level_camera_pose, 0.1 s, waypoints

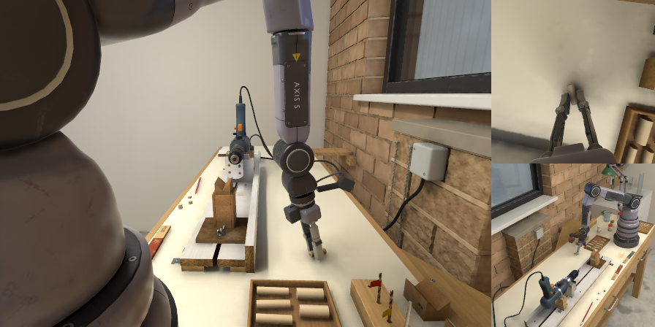R 128 295 461, 25 96 10, 35 0 -94, 11. Camera 314, -1 25 97, 100 3 0
R532574365525596510535500406011

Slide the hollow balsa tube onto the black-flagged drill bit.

R532574365525596510535500406007
